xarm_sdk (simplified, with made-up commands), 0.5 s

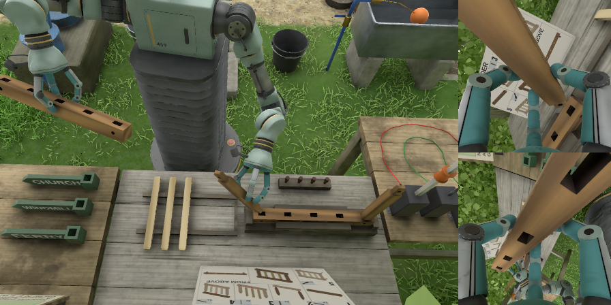R 462 -208 1171, 46 20 -87, -89 19 -42, 44, tips 0 -36 147, 23 14 145, -22 14 145. L 557 340 971, 91 -13 -40, -31 -84 -44, 40, tips 0 33 147, 21 -14 144, -21 -14 145. Base. Camera 930 322 1849, -51 -7 -86, -18 98 3
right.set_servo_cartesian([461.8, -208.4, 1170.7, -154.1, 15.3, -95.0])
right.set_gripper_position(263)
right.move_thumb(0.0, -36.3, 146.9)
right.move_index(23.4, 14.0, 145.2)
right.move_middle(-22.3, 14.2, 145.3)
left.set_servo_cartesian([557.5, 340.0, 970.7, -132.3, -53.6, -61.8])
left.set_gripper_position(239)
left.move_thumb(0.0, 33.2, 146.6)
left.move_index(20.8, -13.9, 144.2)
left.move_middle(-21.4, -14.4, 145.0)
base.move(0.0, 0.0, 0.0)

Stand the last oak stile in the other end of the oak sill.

right.set_servo_cartesian([461.5, -208.9, 1171.5, -153.9, 15.3, -95.0])
right.set_gripper_position(173)
right.move_thumb(0.0, -18.7, 141.3)
right.move_index(21.1, 2.5, 142.2)
right.move_middle(-21.2, 2.2, 142.4)
left.set_servo_cartesian([542.3, 403.1, 958.4, -176.6, -70.6, 4.4])
left.set_gripper_position(150)
left.move_thumb(0.0, 23.7, 143.6)
left.move_index(20.8, -8.9, 144.2)
left.move_middle(-19.4, -5.4, 143.0)
base.move(-0.1, 0.2, 0.0)
